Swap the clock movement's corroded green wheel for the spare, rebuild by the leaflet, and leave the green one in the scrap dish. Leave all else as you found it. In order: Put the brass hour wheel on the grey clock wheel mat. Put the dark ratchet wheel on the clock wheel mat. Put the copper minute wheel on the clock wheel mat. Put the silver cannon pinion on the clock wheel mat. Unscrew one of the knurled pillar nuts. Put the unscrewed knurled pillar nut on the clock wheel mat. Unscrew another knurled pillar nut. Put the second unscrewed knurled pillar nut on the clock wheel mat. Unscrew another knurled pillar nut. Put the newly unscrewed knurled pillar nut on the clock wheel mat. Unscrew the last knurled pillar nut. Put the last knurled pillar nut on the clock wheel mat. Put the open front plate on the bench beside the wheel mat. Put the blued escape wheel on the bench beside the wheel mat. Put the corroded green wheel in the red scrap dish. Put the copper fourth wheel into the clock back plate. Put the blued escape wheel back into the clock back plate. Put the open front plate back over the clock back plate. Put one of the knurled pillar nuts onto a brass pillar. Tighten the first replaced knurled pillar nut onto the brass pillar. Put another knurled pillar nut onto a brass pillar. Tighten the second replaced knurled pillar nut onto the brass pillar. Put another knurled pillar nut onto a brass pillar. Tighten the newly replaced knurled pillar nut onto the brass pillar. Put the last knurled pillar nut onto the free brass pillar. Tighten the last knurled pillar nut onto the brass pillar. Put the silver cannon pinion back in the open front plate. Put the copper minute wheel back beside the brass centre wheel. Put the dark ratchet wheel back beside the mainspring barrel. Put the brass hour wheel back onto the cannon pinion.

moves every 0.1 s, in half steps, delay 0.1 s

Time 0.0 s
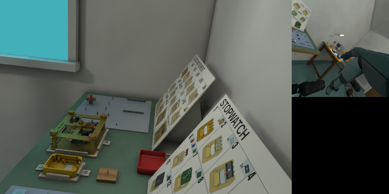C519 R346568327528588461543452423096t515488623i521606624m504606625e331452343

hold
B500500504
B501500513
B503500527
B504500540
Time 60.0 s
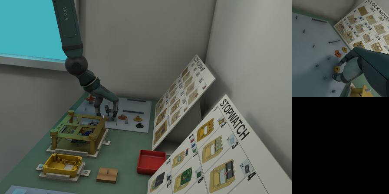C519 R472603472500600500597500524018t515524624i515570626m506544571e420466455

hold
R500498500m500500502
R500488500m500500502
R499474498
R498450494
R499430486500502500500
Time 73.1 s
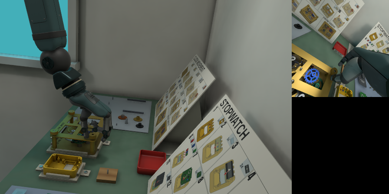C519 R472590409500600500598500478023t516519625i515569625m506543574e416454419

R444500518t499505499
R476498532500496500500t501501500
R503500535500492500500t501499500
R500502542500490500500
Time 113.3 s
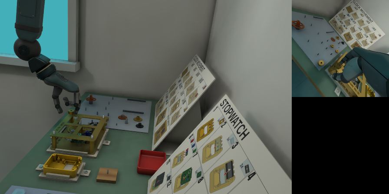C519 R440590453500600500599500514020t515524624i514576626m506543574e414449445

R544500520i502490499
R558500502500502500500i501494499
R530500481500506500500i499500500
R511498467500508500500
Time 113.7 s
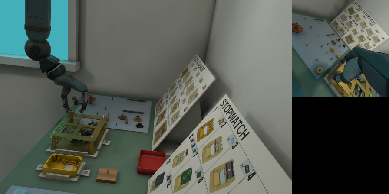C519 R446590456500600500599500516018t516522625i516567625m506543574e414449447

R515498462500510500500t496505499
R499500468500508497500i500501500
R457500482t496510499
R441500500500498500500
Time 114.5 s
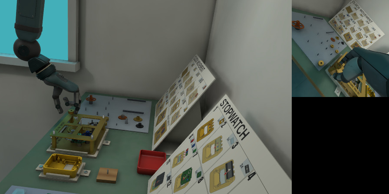C519 R440590453501600500599499514019t514525624i514575626m506543574e415449445

R542500521i502491499
R557500501500502500500
R532500479500506500500i499499500
R511498467500510500500t499502500i499501501
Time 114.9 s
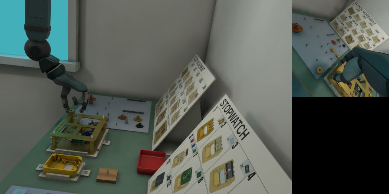C519 R447590455500600500599500515019t518521625i516567625m506543574e414449447

R514498465500510500500t496505500
R499500468500506500500t495507499i500501500
R457500482499504498500t496510499
R441500500499498498500t499505499
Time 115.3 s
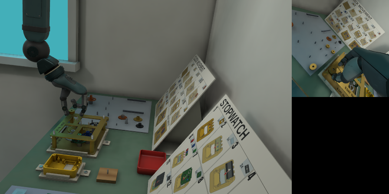C519 R446590449500600500600500509018t515523625i515569625m506543574e415449442

R468498521500494500500t501500500
R489500533500490500500
R488502538500488500500i501495500
R502502533i502492499
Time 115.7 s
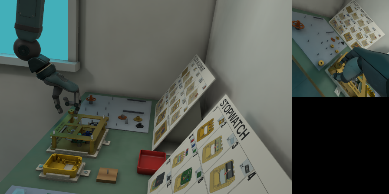C519 R440590453501600500599499514020t515525624i514576626m506543574e415449445

R542500521i501490499
R557500501501502502500
R532500479500506500500i500499500
R511498467500508500500i500502501
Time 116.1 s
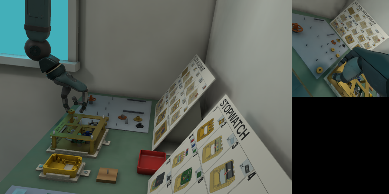C519 R447590455500600500599500515019t518521625i515567625m506543574e414449447

R515498462500510500500t496504499i500502500
R499500468t494507499
R457500482t498509499
R441500500t500504499
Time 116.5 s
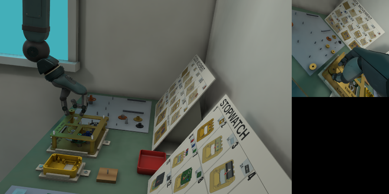C519 R446590449500600500600500509017t514524624i515569625m506543574e415449442

R468498521500494500500t501500500
R489500533500490500500
R487502537500490500500
R501502532500492500500i501493499
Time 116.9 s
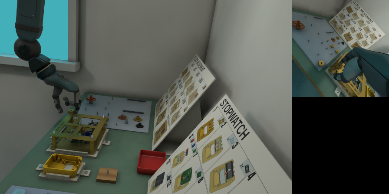C519 R440590453500600500599500514019t515525624i515575626m506543574e414449445

R544500520t500499500i500491499
R559500500501502502500i500496500
R532500479501508502500i500500501
R511498467500508500500
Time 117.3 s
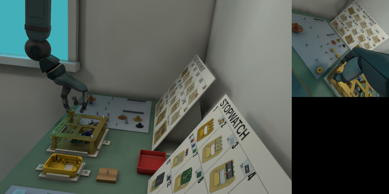C519 R447590455499600500599501515019t518522625i515568625m506543574e414449447

R515500462499508498500t496504500i500501500
R499500468500508497500t496507499
R456500483t499509499
R440500502500498500500t501504500
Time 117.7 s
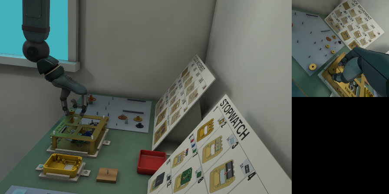C519 R446590449500600500600500509017t514524624i515569625m506543574e415449442

R468500521500492500500t501500500
R503500525
R521502515i501495499
R520500508i501495499
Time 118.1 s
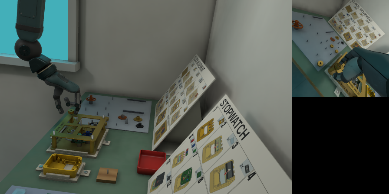C519 R442590452500600500599500512017t515525624i515572626m506543574e415449444

R511496502500498500500i500498500
hold
Ri499500500
Rt501504500i500495500
R500500500t500504500
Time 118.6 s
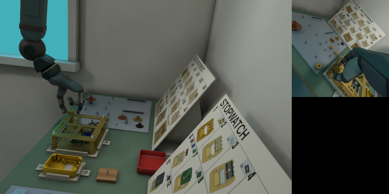C519 R444589452500600500599500513016t515525624i515569625m506543574e414449445

Rt500504500i500495500
Rt500504500i500495500
R500500500500500500500t500504500i500495500
Rt500499500i500497500
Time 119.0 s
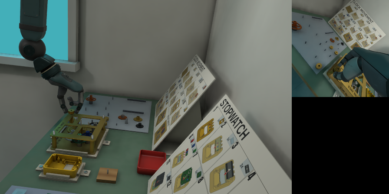C519 R444589452500600500599500513010t515529624i515564626m506543574e414449445

Rt501504499i501495499m500500499
Rt501509497i502491497m500500497
Rt501514496i502488496
Rm500500497
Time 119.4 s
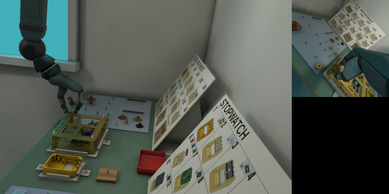C519 R444589452500600500599500513008t515530624i516561626m506543572e414449445

Rt501514497i502487496m500500497
Rm500500497
Rm500500497
hold
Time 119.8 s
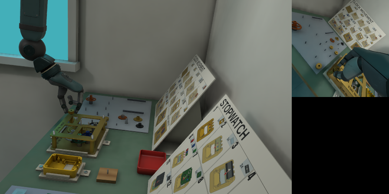C519 R444589452500600500599500513007t515530624i516561626m506544569e414449445

Rm500500497
R500498500t502512496i501488496m500500497
R500484500t502511497i501489497m500500497
R500468503t502510497i501490497m500500497
R498458518500494500500t501509497i501491497m500501498
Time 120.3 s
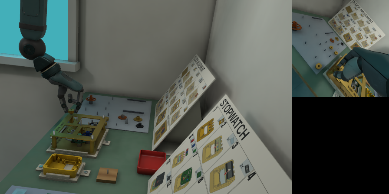C519 R444588452500600500599500513007t515530624i516561626m507544565e414447445

R500458542500488500500
R498470573500482500500t500509498m500501499
R497488598500474500500t500508498i501492498
R497510608500472500500
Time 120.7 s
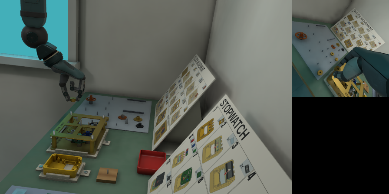C519 R444580459500600500598500519008t516530624i515561625m507545563e408440450

R496532604501476502500
R497562574501484502500
R498588541500492500500
R498586518502496499500t501508498
